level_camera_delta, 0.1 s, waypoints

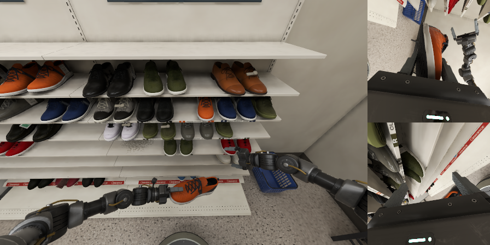R 285 664 417, -59 63 51, 43 77 -47, 110. L -25 742 247, 93 30 19, 29 -95 9, 54. Base. Head 0 42. Camera 1522, 0 67 74, 100 0 0

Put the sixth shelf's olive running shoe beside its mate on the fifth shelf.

R547462542493546538500 L574424490525484477490 E504499
